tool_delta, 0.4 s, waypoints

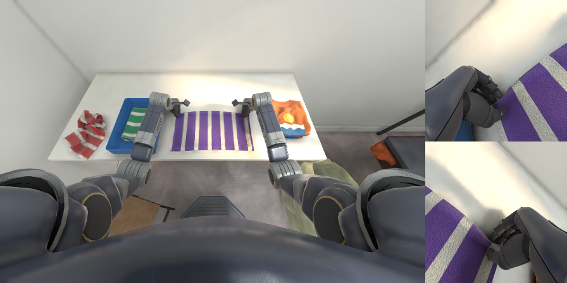R 186 650 528, 0 100 -4, 0 4 100, 13, tips 15 31 124, 21 58 126, 4 61 126, -13 61 122, -28 63 109. L -202 650 527, 0 100 -4, 0 -4 -100, 15, tips 15 -31 124, 21 -62 125, 4 -60 126, -13 -58 122, -28 -63 109. Base. Head 0 62. Camera 666, 0 88 47, 100 0 0

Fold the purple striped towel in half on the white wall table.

R500494501500500500487t500507500i500491499m500491500r500492500l500492500 L499506501500500500485t500493500i500508500m500510500r500509499l500510500 B500500500
